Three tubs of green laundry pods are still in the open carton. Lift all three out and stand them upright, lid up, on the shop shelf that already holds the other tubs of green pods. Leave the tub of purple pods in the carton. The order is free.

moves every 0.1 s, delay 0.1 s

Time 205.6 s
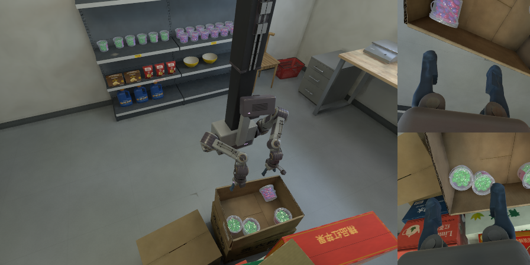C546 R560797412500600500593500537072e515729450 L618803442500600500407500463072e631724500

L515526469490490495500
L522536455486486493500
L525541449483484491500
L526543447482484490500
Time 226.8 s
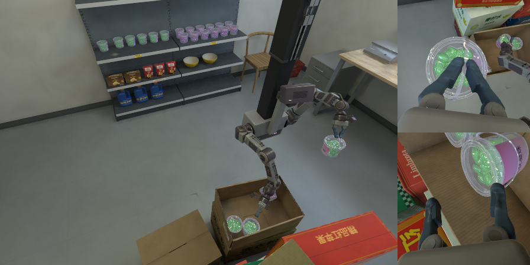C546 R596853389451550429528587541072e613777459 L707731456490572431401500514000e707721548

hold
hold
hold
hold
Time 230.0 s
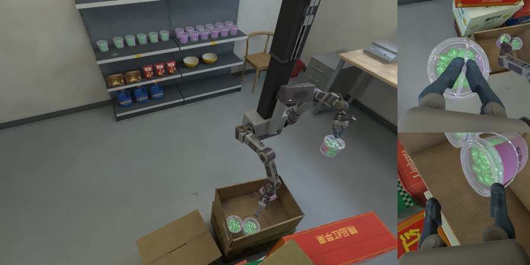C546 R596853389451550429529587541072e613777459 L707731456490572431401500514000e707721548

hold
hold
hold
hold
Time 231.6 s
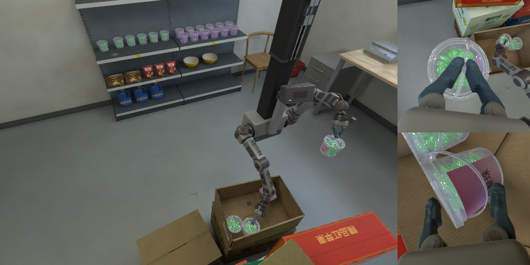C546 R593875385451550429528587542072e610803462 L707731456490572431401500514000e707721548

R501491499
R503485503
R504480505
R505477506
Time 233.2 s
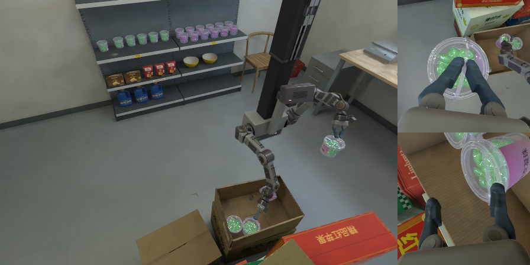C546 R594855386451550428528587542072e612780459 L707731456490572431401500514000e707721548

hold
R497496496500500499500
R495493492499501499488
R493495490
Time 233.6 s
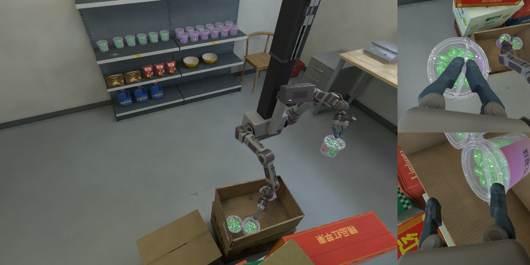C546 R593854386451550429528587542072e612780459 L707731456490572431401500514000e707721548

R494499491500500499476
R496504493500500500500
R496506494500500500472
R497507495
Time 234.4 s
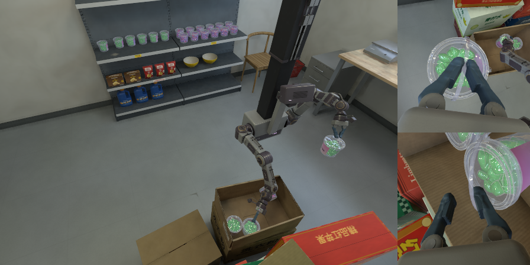C546 R591856382451550429529587541023e610783457 L707731456490572431401500514000e707721548

R501510500500500500480
R501510500
R501508500
hold
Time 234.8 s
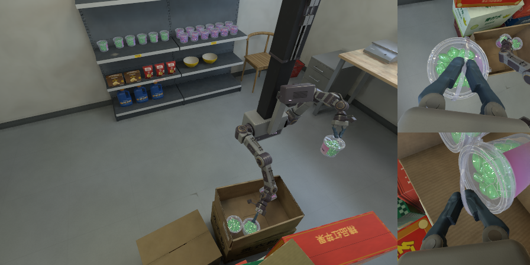C546 R591859382451550429529587541000e610787457 L707731456490572431401500514000e707721548

hold
hold
hold
R499498497
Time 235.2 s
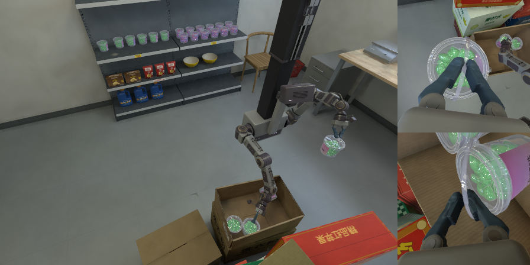C546 R591860382451550429528587541000e610788458 L707731456490572431401500514000e707721548

R497495495
R494490490
R492486488
R493479489
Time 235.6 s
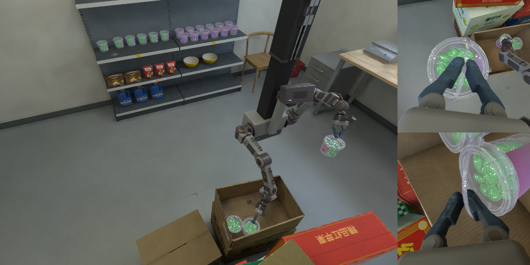C546 R590859380451550429529587541000e609788457 L707731456490572431401500514000e707721548

R495472493
R499463498500499500500
R502455501499497500500e495453501
R504446502500493500500e492441505
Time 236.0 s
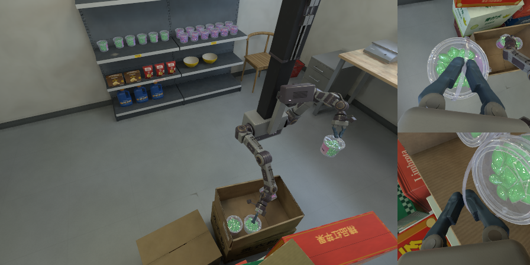C546 R588850378451550429528587541000e608781456 L707731456490572431401500514000e707721548

R505437503500489500500
R506430503500485500500
R506427503500483500500
R505425503500482500500
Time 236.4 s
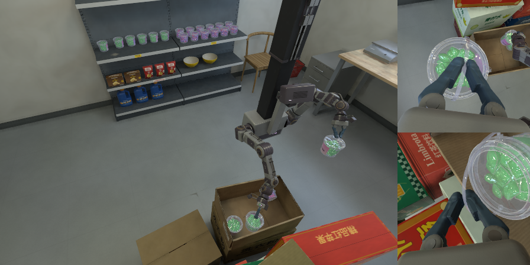C546 R590832379460550423523587544000e606762459 L707731456490572431401500514000e707721548

R505425504500481500500
R507425506500481500500
R511426510501480499500
R516428515502479499500
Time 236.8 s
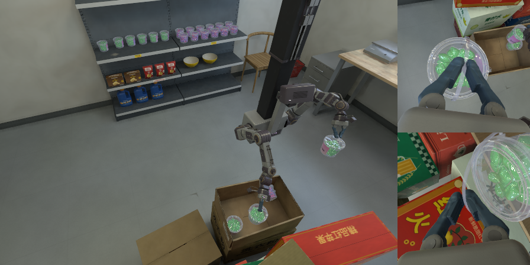C546 R592809381476550417514587548000e599742467 L707731456490572431401500514000e707721548

R522431521504477499500
R526434527505476500500
R529436531505475500500
R531437533505475500500
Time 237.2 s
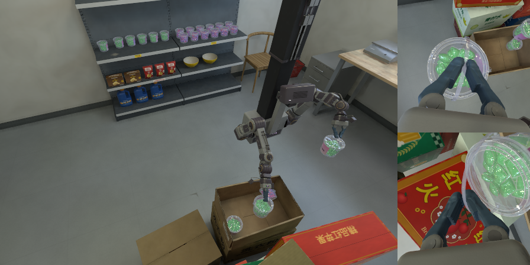C546 R598789387495553416503585553000e591727481 L707731456490572431401500514000e707721548

R531440533505476500500e485479547
R528445529505478500500e519487545
R525452526505480501500e538495539
R522456524504482501500e543501530
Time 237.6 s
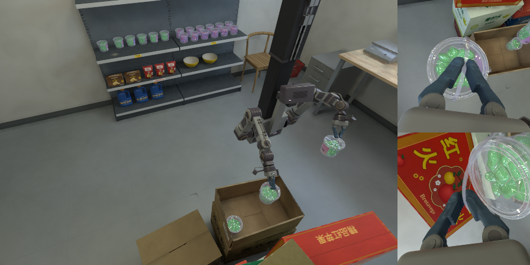C546 R607772396515558420490582557000e587720496 L707731456490572431401500514000e707721548

R524453527504481502500e535504522
R526448530504479502500e524504515
R529442533505477503500e512502508
R530440535505476503500e499499501
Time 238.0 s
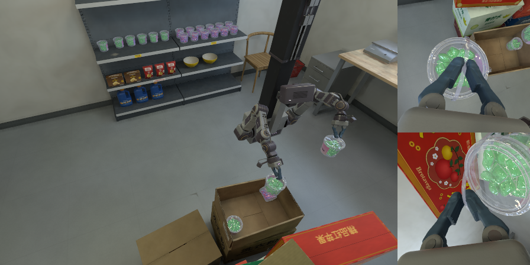C546 R614757404530561427478579557000e599720504 L707731456490572431401500514000e707721548

R531440536505475504500e488497493
R530441536505475504500e475496486
R529441536505475505500e463496476
R529441536505475505500e454500463
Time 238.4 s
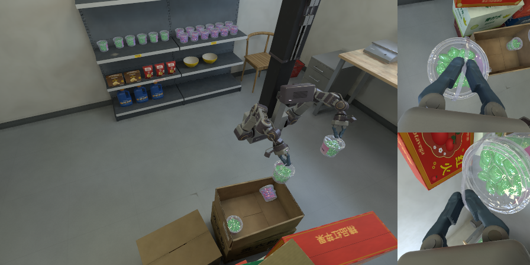C546 R626737417546567442459574553000e595720503 L707731456490572431401500514000e707722548

R524447531503478504500
R518454525502482502500
R509467516
R503479508500494499500
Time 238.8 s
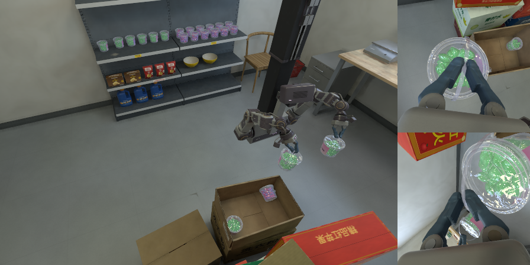C546 R633723425554571455445570546000e583721491 L707731456490572431401500514000e707721548

hold
R500496501
hold
hold
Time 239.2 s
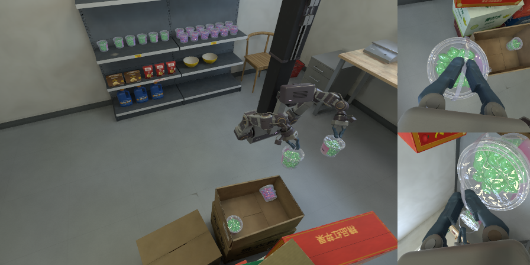C546 R633720426555571456445571544000e582722488 L707731456490572431401500514000e707721548

hold
hold
hold
hold
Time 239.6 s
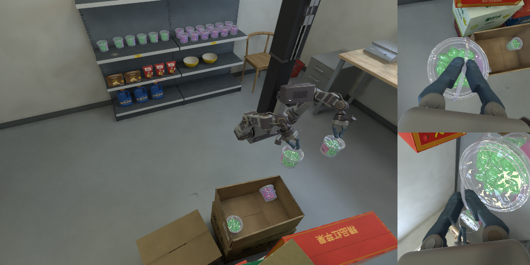C546 R633720426556571456445571544000e582722488 L707731456490572431401500514000e707721548

hold
hold
hold
B500500501
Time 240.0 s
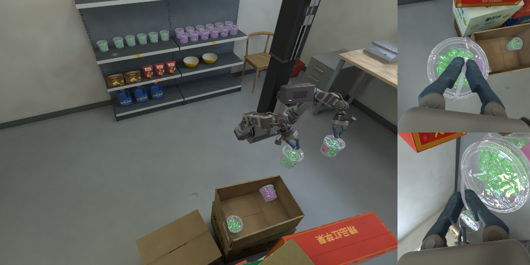C546 R633720426556571456445571544000e582722488 L707731456490572431401500514000e707721548

B498502503
B497505507
B495508512
B493511516
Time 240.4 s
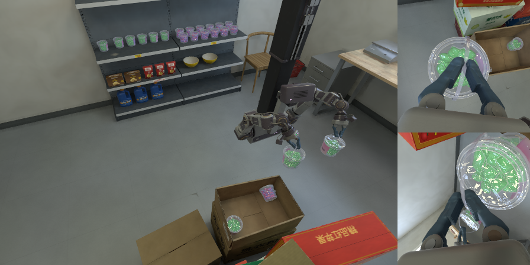C546 R635720427556571457444571543000e583722489 L708731458491572431401500513000e707721550

B491514520
B489517523
B487520527
B485523531
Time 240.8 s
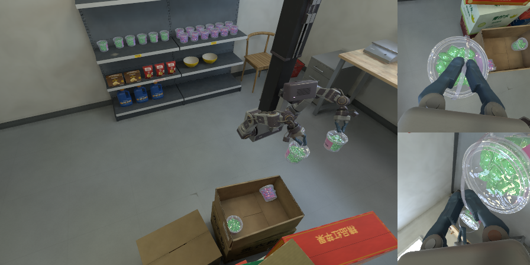C546 R646720434559571460442571540000e590722492 L718731469495572431400500507000e711721560

B483525535
B482527539
B480529543
B478532546
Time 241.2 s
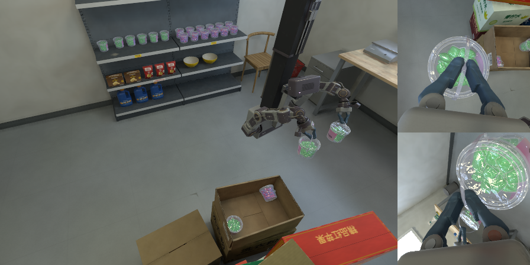C546 R665720447562571467438571534000e602722498 L732731489502572430400500497000e716721578

B476535549
B475537553
B473539556
B471541559
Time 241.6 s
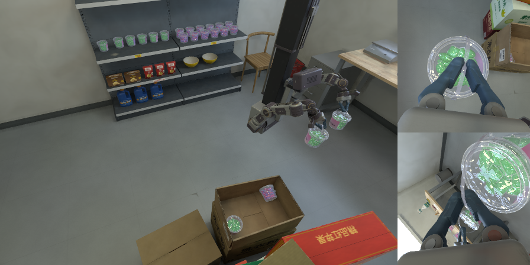C546 R692720472567571477433571523000e622722513 L751731525514572432402500480000e720721612

B470544562
B468545566
B467547568
B465549571
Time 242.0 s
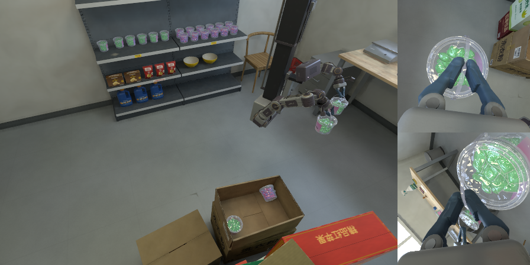C546 R713720500570571489430571512000e636722527 L763731562525572435407500464000e719721638

B464551573
B462552576
B461553578
B460555580
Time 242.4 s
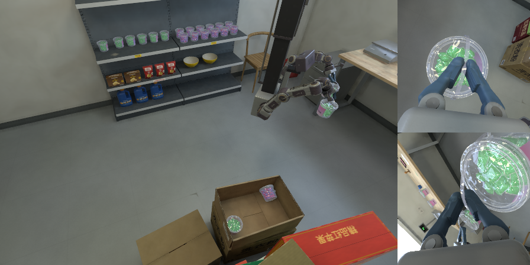C546 R734720542571571504429571497000e652722551 L770731613538572442416500445000e710721677

B459556582
B458558584
B457559586
B457560587
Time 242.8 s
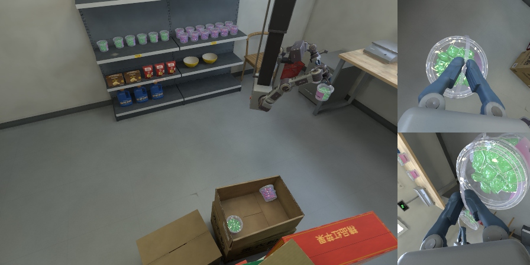C546 R746720592568571520432571480000e665722581 L764731670551572452432500427000e691721718

B456560588
B455560589
B454561590
B454562591
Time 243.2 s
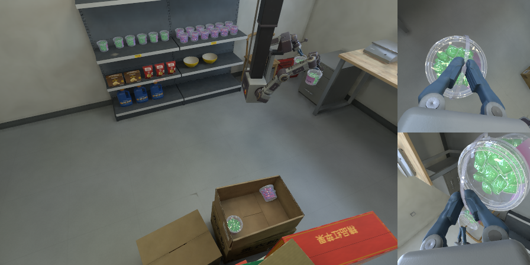C546 R746720648560571537439571464000e669722617 L744731727561572467452500412000e661721755

B454563592
B454563592
B453563592
B453563592
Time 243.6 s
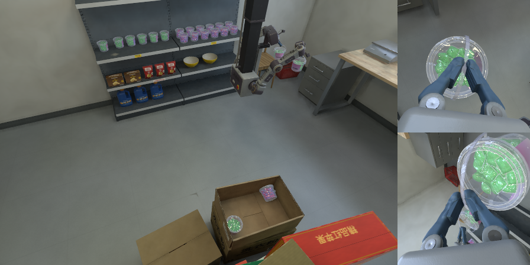C546 R730720704549571551451571449000e665722653 L707731780568572484477500403000e620721785

B453563592
B454562592
B454562592
B454562591
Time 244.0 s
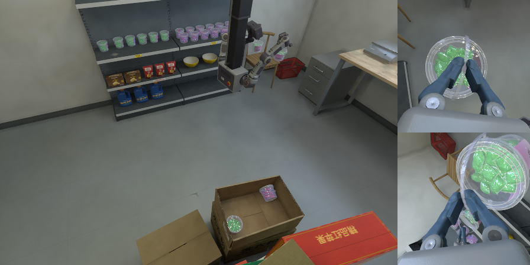C546 R700720753533571562466571438000e651722688 L658731821570572502504500400000e573721803

B454562590
B455561589
B456560588
B457559587
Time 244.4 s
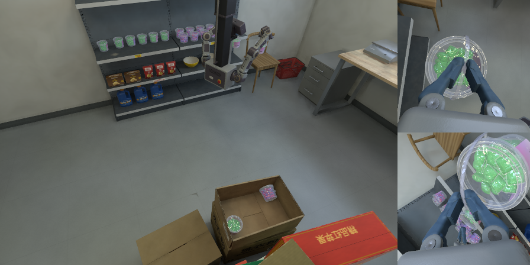C546 R659720793516571569483571431000e628722716 L601731847567572520529500404000e523721808

B458558585
B458557583
B459556581
B460554580
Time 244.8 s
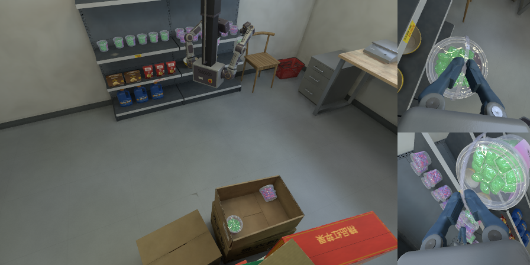C546 R607720821497571571503571429000e594722741 L536731857559572538554500416000e466721797

B462553578
B463552575
B464550572
B466548570
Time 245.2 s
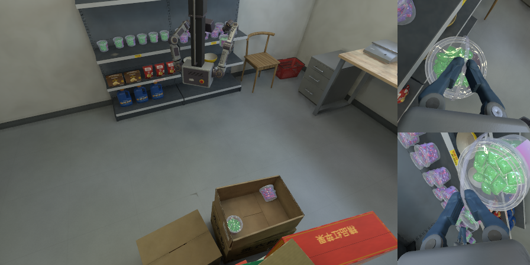C546 R567720832483571569516571431000e572722750 L490731854550572548569500428000e437721784

B467546568
B469545565
B470543561
B472541558
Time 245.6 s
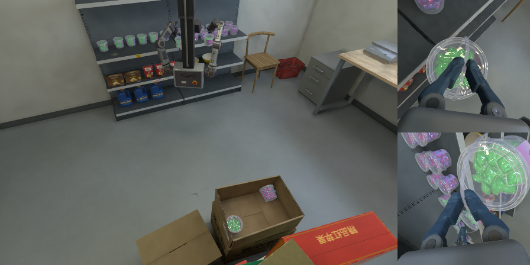C546 R525720835470571564529571436000e546722756 L446731842540572557582500443000e407721762

B473538555
B475536552
B477534549
B479532545
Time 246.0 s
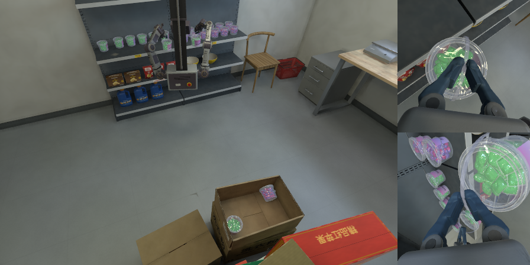C546 R491720831461571559539571441000e523722757 L412731826531572563590500456000e385721740

B480529541
B482527538
B484524534
B486521530
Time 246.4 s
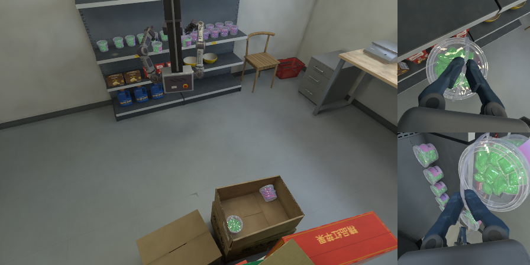C546 R466721825454571554546571446000e506722755 L388731810523572566594500467000e371721722

B488518526
B490516523
B492514519
B493511514
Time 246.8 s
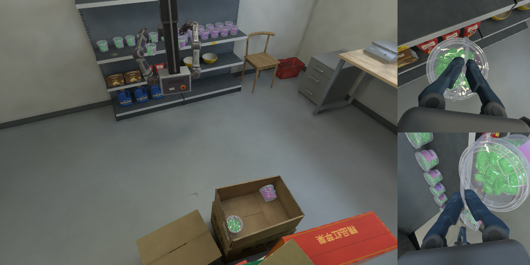C546 R451720820450571550549571450000e495722752 L374731799518572567597500474000e364721709

B495507510
B497504506
hold
hold
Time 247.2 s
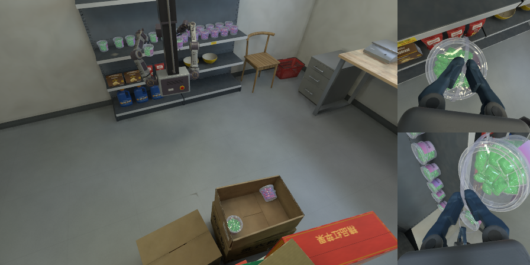C546 R446720818449571549551571451000e491722751 L369731795516572568597500477000e361721703

hold
hold
hold
R500500500
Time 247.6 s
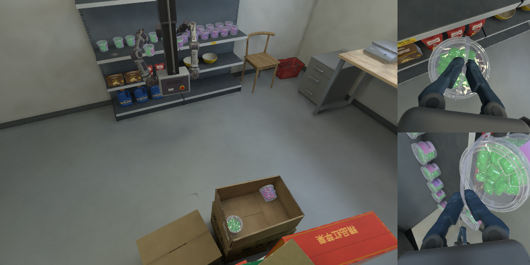C546 R446720818449571549551571451000e491722751 L370731795516572568597500477000e361721703

hold
hold
B501500500
B503500501
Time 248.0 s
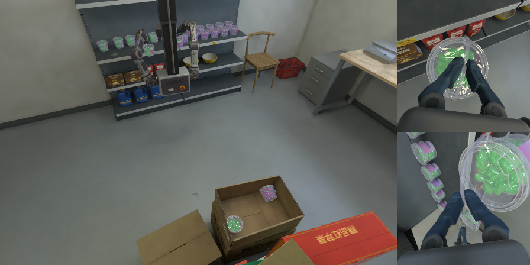C546 R446721818449571549551571451000e491722751 L370731795516572568597500477000e361721703

B505501502
B506501502
B507501502
B508501502
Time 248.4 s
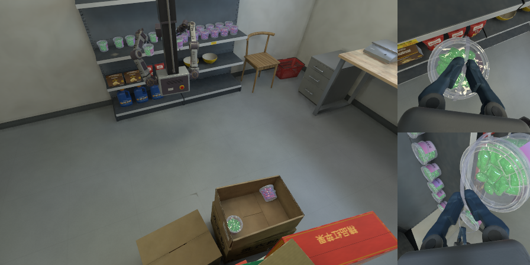C546 R444721820448571549551571451000e490722753 L368731797516572568597500477000e360721705

B509502503
B510502503
B511502504
B511502504
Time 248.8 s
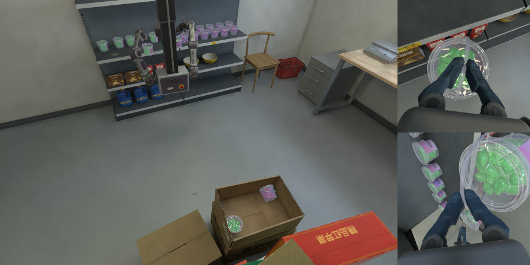C546 R442721823448571548551571452000e488722756 L366731800516572568598500478000e358721707

B511502504
B510502503
B510501503
B509501503
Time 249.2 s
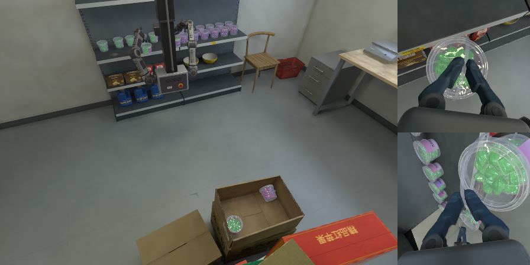C546 R438721828448571548552571452000e485722762 L362731803515572568598500479000e356721711

B508501502
B507502502
B506501502
B504501502
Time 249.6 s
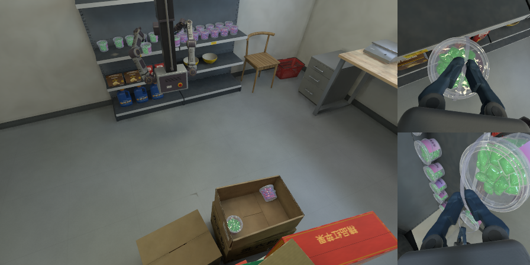C546 R436721831447571547552571452000e483722765 L360731806514572568598500480000e354721713

B503500501
hold
B509501502
B522504507
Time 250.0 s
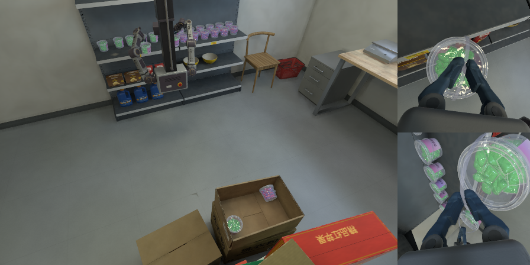C546 R435721831447571547552571453000e483722766 L360731806514572568598500480000e354721714

B538507513
B549509516
B551510516
B545508514
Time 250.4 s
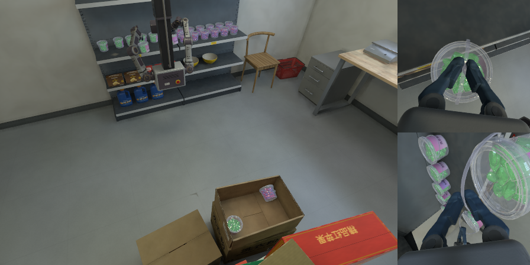C546 R423721846445570545554571455000e474722779 L348731818512572569599500483000e347721723

B531505510
B514502505
hold
hold
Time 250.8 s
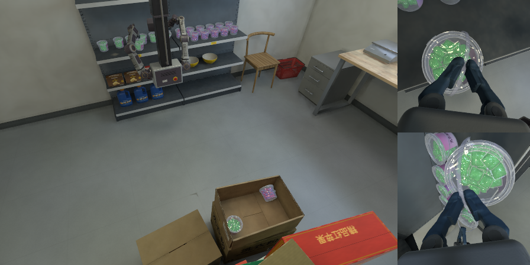C546 R414720856444570544555571456000e465722793 L340731827510572569599500486000e340721733

hold
hold
hold
hold
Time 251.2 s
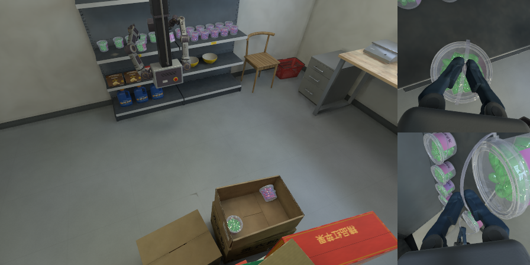C546 R415721855444571544555571456000e466722792 L341731825510572569599500486000e341721733

hold
hold
hold
hold
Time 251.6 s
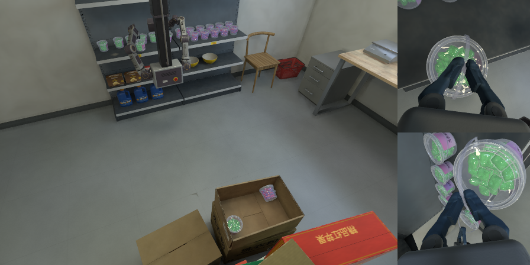C546 R415721855444571544555571456000e466722793 L341731825510572569599500486000e341721733

hold
hold
hold
hold
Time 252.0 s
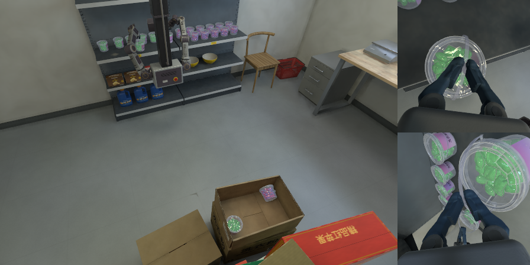C546 R415721855444571544555571456000e466722793 L341731825510572569599500486000e341721733

hold
hold
hold
hold
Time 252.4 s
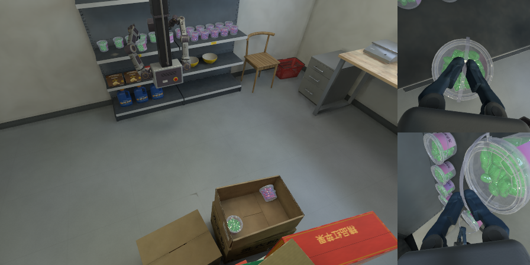C546 R415721855444571544555571456000e466722793 L341731825510572569599500486000e341721733

hold
hold
hold
hold
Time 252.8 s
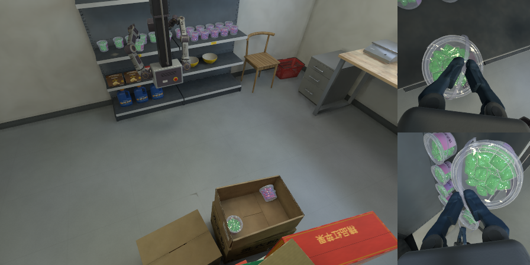C546 R415721855444571544555571456000e466722793 L341731825510572569599500486000e341721733

hold
hold
hold
hold
